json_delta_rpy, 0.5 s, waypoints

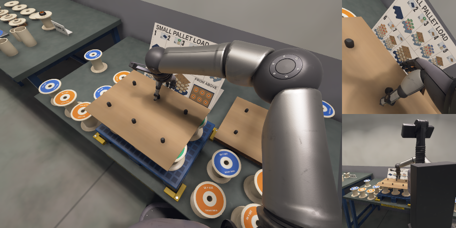R 545 68 176, -17 17 -97, 89 -40 -22, 81, tips 13 -13 102, 17 91 103, 4 91 104, -10 92 101. Base. Camera 123 4 634, 57 4 -82, 7 -100 0

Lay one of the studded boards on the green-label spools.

{"arm": {"position": {"x": -3.5, "y": 0.7, "z": -0.7}, "rotation": {"roll": 0.0, "pitch": 0.1, "yaw": -1.0}, "thumb": {"thumb_x": -0.1, "thumb_y": -0.6, "thumb_z": -0.4}, "index": {"index_x": -0.1, "index_y": 0.2, "index_z": -0.1}, "middle": {"middle_x": 0.1, "middle_y": 0.2, "middle_z": 0.0}, "ring": {"ring_x": 0.1, "ring_y": -0.2, "ring_z": 0.2}}}
